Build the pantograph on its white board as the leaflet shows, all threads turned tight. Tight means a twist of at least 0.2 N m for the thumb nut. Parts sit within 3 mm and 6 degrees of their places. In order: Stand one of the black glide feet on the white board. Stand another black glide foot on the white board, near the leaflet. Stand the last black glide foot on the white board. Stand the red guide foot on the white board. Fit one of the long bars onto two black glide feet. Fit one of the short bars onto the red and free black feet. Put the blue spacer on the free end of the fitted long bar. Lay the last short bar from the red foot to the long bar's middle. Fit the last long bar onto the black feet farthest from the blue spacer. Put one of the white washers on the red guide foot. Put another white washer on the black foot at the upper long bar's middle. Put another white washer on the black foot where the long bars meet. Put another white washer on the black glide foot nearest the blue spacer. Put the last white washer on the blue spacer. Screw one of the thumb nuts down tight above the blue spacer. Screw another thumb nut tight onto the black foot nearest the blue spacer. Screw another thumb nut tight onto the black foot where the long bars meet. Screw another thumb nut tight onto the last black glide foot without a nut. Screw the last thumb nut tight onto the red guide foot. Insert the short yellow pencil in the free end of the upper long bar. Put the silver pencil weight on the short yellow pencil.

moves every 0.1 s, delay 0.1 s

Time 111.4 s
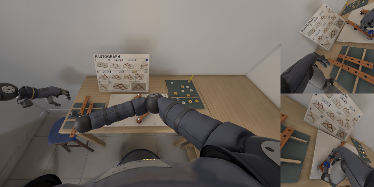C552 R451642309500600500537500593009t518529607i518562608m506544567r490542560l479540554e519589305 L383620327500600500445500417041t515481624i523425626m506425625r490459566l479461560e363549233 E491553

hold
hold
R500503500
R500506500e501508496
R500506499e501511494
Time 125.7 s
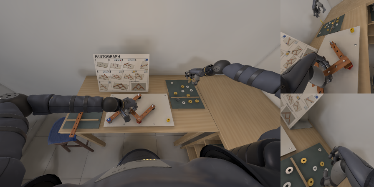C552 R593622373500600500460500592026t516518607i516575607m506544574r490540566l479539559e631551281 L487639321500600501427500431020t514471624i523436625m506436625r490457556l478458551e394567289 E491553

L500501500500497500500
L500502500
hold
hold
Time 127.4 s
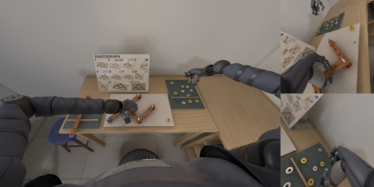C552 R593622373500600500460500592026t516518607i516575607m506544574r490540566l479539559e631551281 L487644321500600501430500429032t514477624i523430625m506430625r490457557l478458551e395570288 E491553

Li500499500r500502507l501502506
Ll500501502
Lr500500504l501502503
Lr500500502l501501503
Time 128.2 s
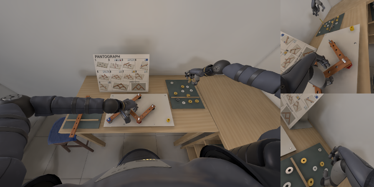C552 R593622373500600500460500592026t516518607i516575607m506544574r490540566l479539559e631551281 L487641321500600501430500429033t515477624i523429625m506429625r490460565l479461559e394568288 E491553

L474476501500507500500t501500500i501499500m501500500
L460483502499510500500t500496500i500501500m500502500
L451492503499512500500t500502500m500499500e472463476
L450497503500512500500t500501500e477463477
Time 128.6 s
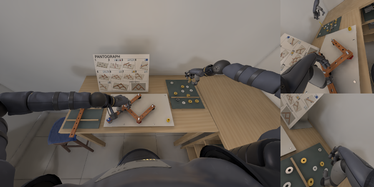C552 R593622373500600500460500592026t516518607i516575607m506544574r490540566l479539559e631551281 L471634322500600500420500440029t515474624i523430625m506431625r490460566l479461559e382554280 E491553

Re500499501 L453499503500512500500e484468480
Re501499500 L455500504499511500500e486479481
L457500504500510500500e484498475
L457500503500511500500e482513471
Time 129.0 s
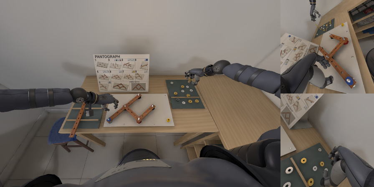C552 R593622373500600500460500592026t516518607i516575607m506544574r490540566l479539559e631551281 L450633324500600501412500453031t515476624i523431625m506430625r490460566l479461559e375546270 E491553

L452501502499513501500e485515472
L449500502500514500500e488512475
L449499503500514500500
L448500503500513500500
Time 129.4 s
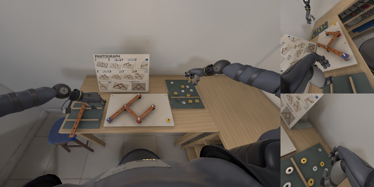C552 R593621373500600500460500592026t516518607i516575607m506544574r490540566l479539559e631550281 L428633325500600500404500471031t515476624i523431625m506430625r490460566l479461559e369551259 E491553

L448500504500513500500
L448502504500514500500
L449504504500513501500e502502505
L455508503499511501500e504503508
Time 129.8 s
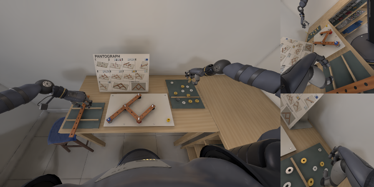C552 R593621373500600500460500592026t516518607i516575607m506544574r490540566l479539559e632550281 L405633326501600500400501491031t515476624i523431625m506430625r490460566l479461559e369554257 E491553

L471511502500508501500e504506509
L486513501500504501500e504505509
L494510501
L499506500
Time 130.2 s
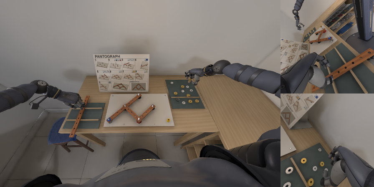C552 R593622373500600500460500592026t516518607i516575607m506544574r490540566l479539559e631550281 L396639327500600500400500498031t515476624i523431625m506430625r490460566l479461559e370556260 E491553

L500504499500500500500
hold
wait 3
L500500500
hold
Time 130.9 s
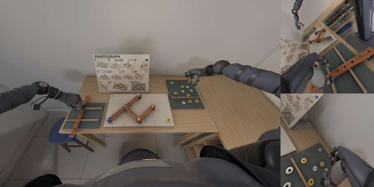C552 R593622373500600500460500592026t516518607i516575607m506544574r490540566l479539559e631551281 L396640327500600500400500498031t515476624i523431625m506430625r490460566l479461559e370557260 E491553

hold
L500510500
L500520500500501500500
L500521500
L500517501
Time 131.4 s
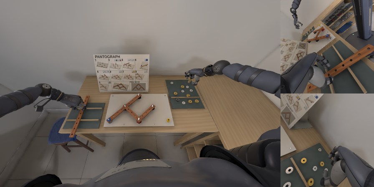C552 R593622373500600500460500592026t516518607i516575607m506544574r490540566l479539559e631551281 L396646327500600500400500499031t515476624i523431625m506430625r490460566l479461559e372560262 E491553

L499511501
L500506500
hold
L500501499
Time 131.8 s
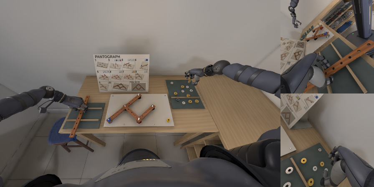C552 R593622373500600500460500592026t516518607i516575607m506544574r490540566l479539559e631551281 L396650327500600500400500499031t515476624i523431625m506430625r490460566l479461559e373562263 E491553

Lt500497500i501503500m500503500
L500500500t500493500i501507500m500508500
Lt500495499i500502499m500502499
Lt500499500i500502500m500502500
Lt500495499i499503499m500502499
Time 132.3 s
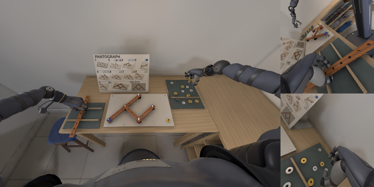C552 R593622373500600500460500592026t516518607i516575607m506544574r490540566l479539559e631551281 L396650327500600500400500499024t515473624i524433625m506433625r490460566l479461559e373562263 E491553

Lt501486497i499508499m500508498r500499498l500499498
Lt502477493i498512497m500511496r500500497l501500497
Lt502477492l501500497
Lt502477492i498512496m499511496r500500497l501500498
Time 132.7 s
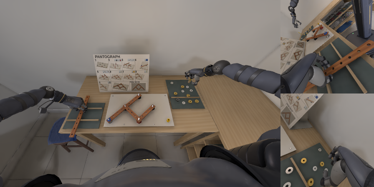C552 R593622373500600500460500592026t516518607i516575607m506544574r490540566l479539559e631551281 L396650327500600500400500499021t515471624i523435625m507435625r491460563l479461557e373562263 E491553

Lr500500497l500500498
Ll500500498
Lr500500497l500500498
hold
Lr499499497l500499498
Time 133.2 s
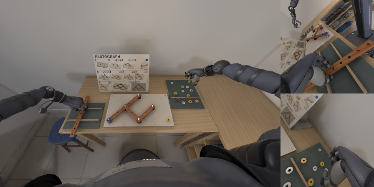C552 R593622373500600500460500592026t516518607i516575607m506544574r490540566l479539559e631551281 L396650327500600500400500499020t515471624i523435625m506435625r491460559l479461554e373562263 E491553

L500496500
L500490500
L500480500r500499499l500499499
L502471500e494485492
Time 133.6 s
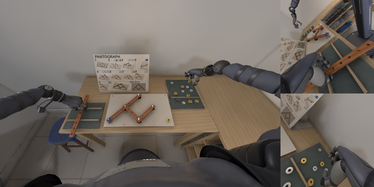C552 R593622373500600500460500592026t516518607i516575607m506544574r490540566l479539559e631551281 L396645327500600500400500499020t515471624i523435625m506435625r490459557l479460552e372560262 E491553

L511463500500498500500e493480490
L522459501500496500500r500499499l500499499e494479491
Re500501500 L535469503499494500500
L546484504499492500500
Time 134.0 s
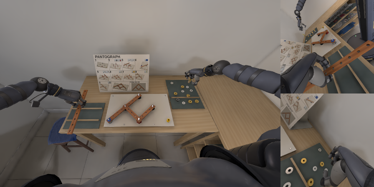C552 R593622373500600500460500592026t516518607i516575607m506544574r490540566l479539559e631551281 L405630328500600500400500493020t515471624i523435625m506435625r490458556l478458551e369553259 E491553

L551494504500490500500
L552498505500490500500e504494510
L552500504500491499500e507494516
L552500504500491499500e509494519
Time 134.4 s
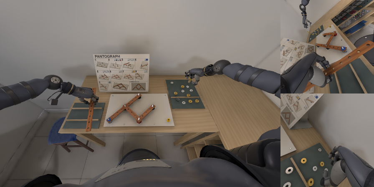C552 R593622373500600500460500592026t516518607i516575607m506544574r490540566l479539559e631551281 L428628330500600500402500479020t515471624i523435625m506435625r490458556l478458551e371550263 E491553

L552500504500490500500e512493523
L552500504501490500500e515491525
L552499504501490499500e520488530
L552499504500490499500
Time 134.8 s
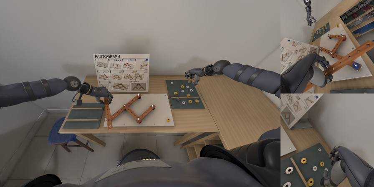C552 R593622373500600500460500592026t516518607i516575607m506544574r490540566l479539559e631551281 L452628332500600500406500465020t515471624i523435625m506435625r490458556l478458551e378546275 E491553

L552499504500490500500
L552500504500490500500e531490533
L553500504500490499500e533497531
L552500504500490499500e533504528
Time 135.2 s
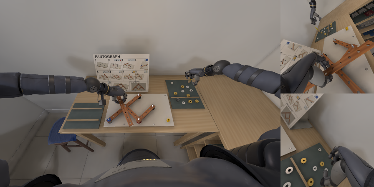C552 R593622373500600500460500592026t516518607i516575607m506544574r490540566l479539559e631551281 L475628334500600500412500452020t515471624i523435625m506435625r490458556l478458551e392541290 E491553

L551499504500490500500
L551499505500490500500
L552499505500490500500
L552500505500490500500
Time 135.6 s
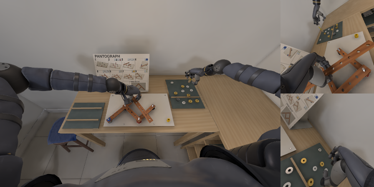C552 R593621373500600500460500592026t516518607i516575607m506544574r490540566l479539559e631551280 L498628336499600499420499440020t515471624i523435625m506435625r490458556l478458551e408547301 E491553

L551501505501490499500e541516517
L547503504501491499500e542515514
L534506502500493500500e532512509
L520508501500496500500e522510505
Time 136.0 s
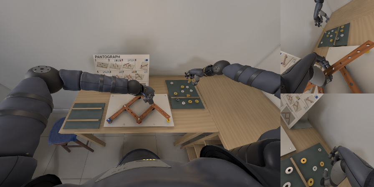C552 R593622373500600500460500592026t516518607i516575607m506544574r490540566l479539559e631551281 L518630338500600499429499430020t515471624i523435625m506435625r490458556l478458551e425554307 E491553

L509506501
L502505500
L499504500t501478492i499512496r500499499
hold
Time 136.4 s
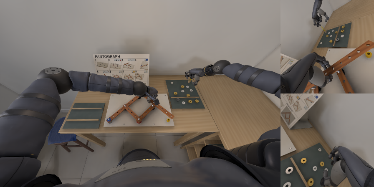C552 R593622373500600500460500592026t516518607i516575607m506544574r490540566l479539559e631551281 L521632338500600500430500429020t515471624i523435625m506435625r490458556l478458551e428556308 E491553

hold
hold
hold
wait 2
L499504499499498499500
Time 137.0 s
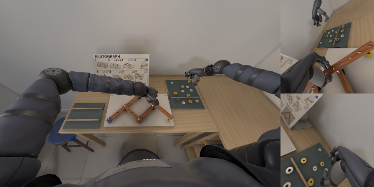C552 R593622373500600500460500592026t516518607i516575607m506544574r490540566l479539559e631551281 L521632338500600500430500429020t514471624i524436625m506435625r490457555l478458551e428556308 E491553

L499508499498497497500
L499508500497498497500
L499506500498499498500
L500506499499499499500
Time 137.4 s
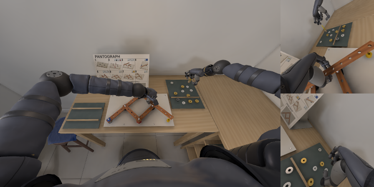C552 R593622373500600500460500592026t516518607i516575607m506544574r490540566l479539559e631551281 L520635338503600497432500427020t514471624i524436625m506435625r490457555l478458551e427560307 E491553

L500505500
L500505500
L500505500
L500503500500497500500
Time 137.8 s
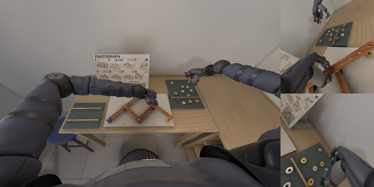C552 R593622373500600500460500592026t516518607i516575607m506544574r490540566l479539559e631551281 L520638338504600496432500426020t514471624i524436625m506435625r490457555l478458551e427562307 E491553

L499501500500495500500
hold
Lt504477492i499511497
L500499500500505500500
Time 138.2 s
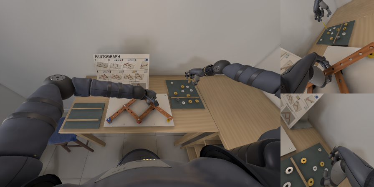C552 R593622373500600500460500592026t516518607i516575607m506544574r490540566l479539559e631551281 L520638338504600496436500423020t513471624i524436625m506435625r490457555l478458551e427563307 E491553

L500499500500509500500
L500499500500507500500
L500500499
L500500499500498500500
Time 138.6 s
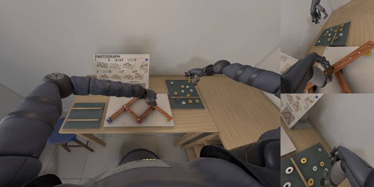C552 R593622373500600500460500592026t516518607i516575607m506544574r490540566l479539559e631551281 L520638338503600496429500430020t515471624i524435625m506435625r490457555l478458551e427561307 E491553

L500500500500495500500
L500501500
L500503499
L500503500
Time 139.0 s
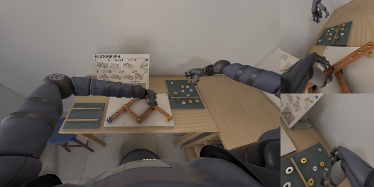C552 R593622373500600500460500592026t516518607i516575607m506544574r490540566l479539559e631551281 L520639338504600496432500427020t515471624i524436625m506435625r490457555l478458551e427563307 E491553

L500502500
L500501499502499502500
L500500499504499503500
L501499499503497502500e504499501
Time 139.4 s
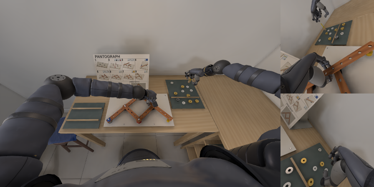C552 R593622373500600500460500592026t516518607i516575607m506544574r490540566l479539559e631551281 L520640337502600498433500426020t515471624i524436625m506435625r490457555l478458551e428563307 E491553

L500499500501496501500
L500500501500502500500
L499500500500508500500
L499499500500504500500
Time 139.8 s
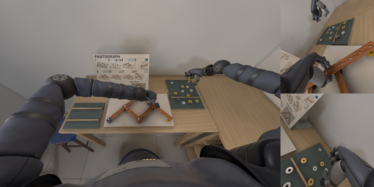C552 R593622373500600500460500592026t516518607i516575607m506544574r490540566l479539559e631551281 L520640338500600500432500427020t515471624i524436625m506435625r490457555l478458551e429562307 E491553

L500500500500498500500
L500501499500497500500
L500502499
L500502500t504478492
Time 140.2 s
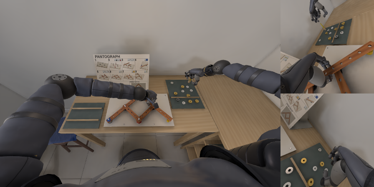C552 R593622373500600500460500592026t516518607i516575607m506544574r490540566l479539559e631551281 L520640337500600500432500426020t515471624i524436625m506435625r490457555l478458551e429563307 E491553

hold
hold
hold
L500504500
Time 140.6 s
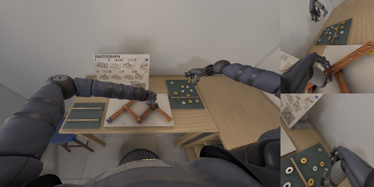C552 R593622373500600500460500592026t516518607i516575607m506544574r490540566l479539559e631551281 L520640337500600500432500426020t516471624i524435625m506435625r490457555l478458551e429563307 E491553

L500508500
L499509500
L499506500t502483495i498509497m500509497
L500503500t501494499i499503499m500503499
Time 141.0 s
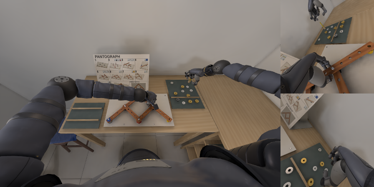C552 R593622373500600500460500592026t516518607i516575607m506544574r490540566l479539559e631551281 L520643338500600500432500427020t516471624i524435625m506435625r490457555l478458551e429566306 E491553

Lt500501500i500499500m500499500
Lt500502500i501497500m500498500
Lt500502499i501496500m500496500
Lt500503500i500496500m500496500
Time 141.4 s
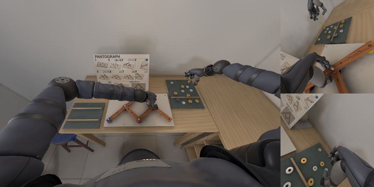C552 R593622373500600500460500592026t516518607i516575607m506544574r490540566l479539559e631551281 L520644338500600500432500426025t515473624i525433625m506433625r490457555l478458551e429566307 E491553

Lt500504500i499496500m500496500r500502504l500502504
Lm500498500r500501504l500501503
Lr500502507l501502506
Lr500501504
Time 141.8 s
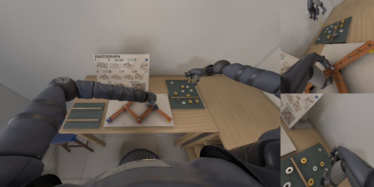C552 R593622373500600500460500592026t516518607i516575607m506544574r490540566l479539559e631551281 L520644338500600500432500426033t515477624i524429625m506429625r490459559l478460554e429566307 E491553

Ll500500503
Lr500500502l500500502
Ll500500502
R499500501t501504500i501497500 L499499499r500500502l501501502
R496502505t500502500i500498500 L499493499r500500502
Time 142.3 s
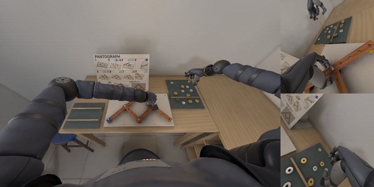C552 R593622373500600500460500592026t516518607i516575607m506544574r490540566l479539559e631551281 L520644338500600500432500426033t515477624i524429625m506429625r490460564l478461558e429566307 E491553

R491505512t500503500i500497500 L498486500t500504500i500496500m500496500
R484509524t500500499i500499500 L488478500e488480501
R478514534t500503499i500497499m500500498r500500498l500501498 L475473499500499500500i500497500
R473517539500499499500t500498500i500499500m500500501r499500500l500501500 L462478498
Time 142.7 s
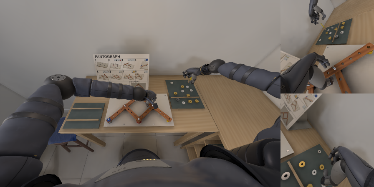C552 R587625381500600500460500592022t516521606i517572607m506544574r490540566l479539559e624553292 L516636337500600500432500426040t515480624i524425625m506426625r490460565l479461559e423559306 E491553

R471519540t500501500i500497500m500500499r500500499 L452486496499499500500
R474526537i500501501m500500501r500500501 L448491496499498500500e455486482
R480533530 L448493496500498500500e457485479
R489531518 L449494496
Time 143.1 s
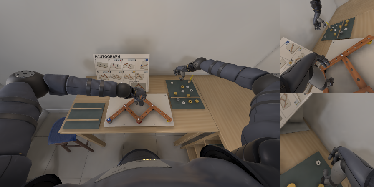C552 R576635398500600499459501591020t516522606i517571608m506544574r490540565l479539559e610561307 L496630336501600500435500424041t515481624i524425625m506425625r490460565l479461559e404552298 E491553

R497524507 L449494496500498500500
R501515501 L449494495
R500508499 L448494495499499501500e467483469
L448494496499498501500e471482469
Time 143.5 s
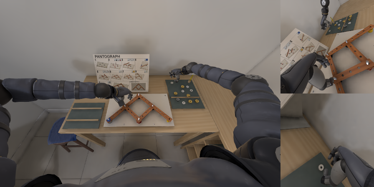C552 R574645401500600500459501591020t516523606i517572608m506544574r490540566l479539559e605566309 L473627334501600500436501423041t515481624i524425625m506425625r490460565l479461559e386547285 E491553

R500502500 L449494497
L449494497500498500500
L448493496
L448494496500499500500e478497461
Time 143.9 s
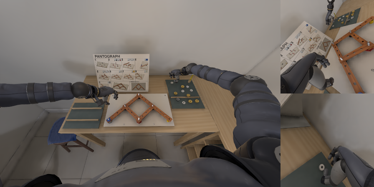C552 R574646401500600500459500591020t516523606i517572608m506544574r490540566l479539559e605566309 L450624332501600500439501421041t515481624i524425625m506425625r490460565l479461559e374541268 E491553

L449494496500498501500e479506458
L448495496499498501500e483508460
L448494497
L448493497500499500500
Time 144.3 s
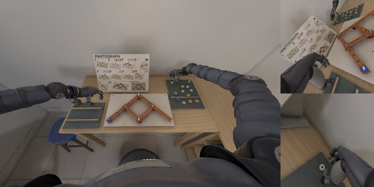C552 R574646401501600500459500591020t516523606i517572608m506544574r490540566l479539559e605566309 L427622330500600500441500419041t515481624i524425625m506425625r490460565l479461559e367544250 E491553

L449494496500498500500
L449494496
L449494496500499501500
L449495496500498501500
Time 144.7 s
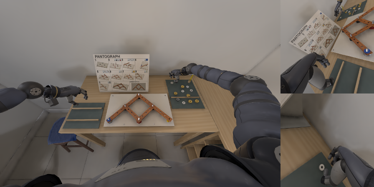C552 R574646401500600500459500591020t516523606i517572608m506544574r490540566l479539559e605566309 L403619329501600500443500418041t515481624i524425625m506425625r490460565l479461559e364546238 E491553

L452496497
L464499498500499500500
L477501498
L488503499
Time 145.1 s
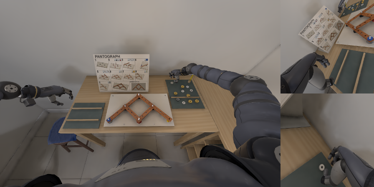C552 R574646401501600500459500591020t516523606i517572608m506544574r490540566l479539559e605566309 L385618327501600500444501417041t515481624i524425625m506425625r490460565l479461559e363548233 E491553

L496503500
L499502500
L500502500
hold
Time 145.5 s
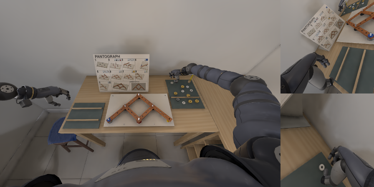C552 R574646401501600500459500591020t516523606i517572608m506544574r490540566l479539559e605566309 L383619327500600500444500417041t515481624i524425625m506425625r490460565l479461559e363548233 E491553

hold
hold
R501510500
R502520499500501500500
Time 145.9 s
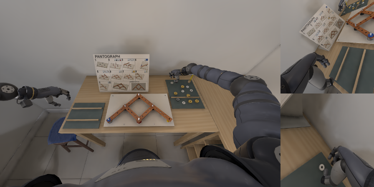C552 R574647401500600500459500591020t516523606i517572608m506544574r490540566l479539559e604567310 L383619327500600500445500417041t515481624i524425625m506425625r490460565l479461559e363548233 E491553

R502522499
R501517501
R500512500
R500507499
